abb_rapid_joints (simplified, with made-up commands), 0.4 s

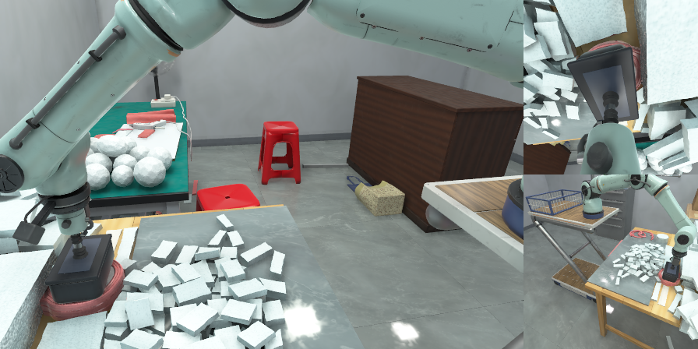R joints 16 71 4 60 -5 49 -102, 929 -303 84, 0 0 -100, 100 0 0, 40. Camera 735 216 447, -19 -89 -41, -98 20 2
MoveAbsJ [16.2,70.9,3.7,60.5,-4.8,48.9,-101.7], v10, fine, tool0;
g_MoveTo 40.0;

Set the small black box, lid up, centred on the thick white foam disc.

MoveAbsJ [16.3,68.4,3.7,61.8,-4.7,50.1,-101.7], v80, fine, tool0;
